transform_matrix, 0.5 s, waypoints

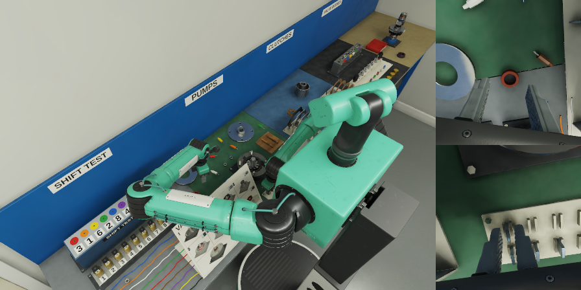R 302 -96 30, 0 0 -100, 4 -100 0, 16. L 546 134 140, 0 0 -100, -94 34 0, 45. Base. Camera -68 572 1273, 47 -42 -77, -69 -73 -2
right matrix: 0.999 0.037 0.000 0.302 0.037 -0.999 0.000 -0.096 0.000 0.000 -1.000 0.030; gripper: 0.016
left matrix: -0.341 -0.940 0.002 0.546 -0.940 0.341 0.002 0.134 -0.002 -0.002 -1.000 0.140; gripper: 0.045
base: 0.000 0.000 0.000

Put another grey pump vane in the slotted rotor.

right matrix: 0.999 0.037 0.000 0.302 0.037 -0.999 0.000 -0.095 0.000 0.000 -1.000 0.031; gripper: 0.000
left matrix: -0.341 -0.940 0.003 0.546 -0.940 0.341 0.002 0.133 -0.003 -0.002 -1.000 0.140
